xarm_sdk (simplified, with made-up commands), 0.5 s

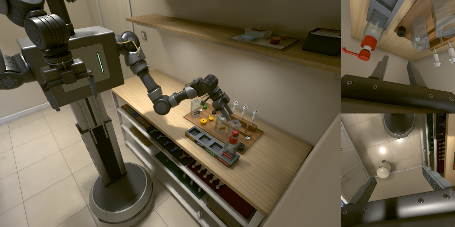R 373 -103 510, 0 0 -100, 0 100 0, 110. L 579 530 234, 57 27 -78, -40 92 3, 46. Base. Camera 946 -172 819, -61 50 -61, 64 77 -2
right.set_servo_cartesian([373.3, -103.5, 510.1, 179.9, 0.0, 180.0])
right.set_gripper_position(850)
left.set_servo_cartesian([578.7, 530.1, 233.7, 178.2, 38.7, -157.6])
left.set_gripper_position(353)
base.move(0.0, 0.0, 0.0)

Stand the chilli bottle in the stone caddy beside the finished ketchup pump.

right.set_servo_cartesian([373.1, -103.1, 510.2, 180.0, 0.0, 180.0])
left.set_servo_cartesian([582.1, 614.5, 209.0, 179.5, 33.9, -145.6])
